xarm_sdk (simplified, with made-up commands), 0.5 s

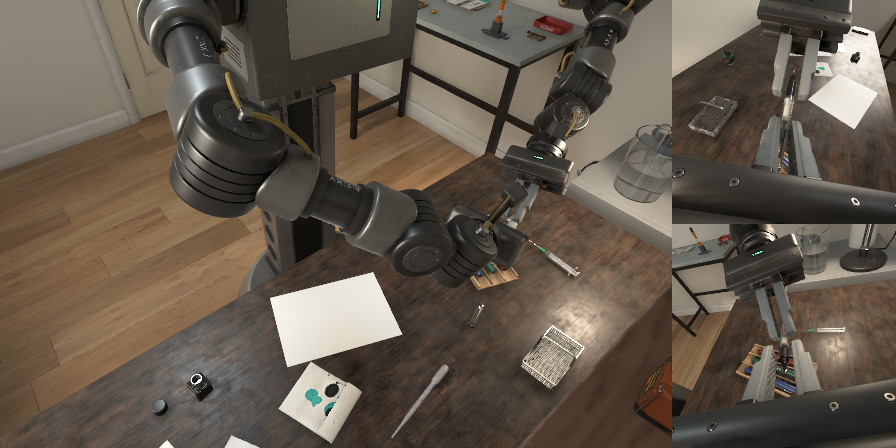R 519 73 177, -28 85 -45, 95 31 0, 19. L 501 124 160, 36 -82 -43, -93 -36 -10, 11. Base. Camera 823 -438 707, -60 37 -71, 52 85 0
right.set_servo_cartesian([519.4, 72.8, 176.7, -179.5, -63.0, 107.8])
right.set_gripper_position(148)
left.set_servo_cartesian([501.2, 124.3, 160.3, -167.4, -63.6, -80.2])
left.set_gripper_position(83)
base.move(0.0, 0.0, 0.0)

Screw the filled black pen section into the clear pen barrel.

right.set_servo_cartesian([519.3, 72.2, 176.7, -210.6, -58.5, 142.9])
right.set_gripper_position(1)
left.set_servo_cartesian([501.2, 124.4, 160.4, -167.4, -63.6, -80.3])
left.set_gripper_position(0)
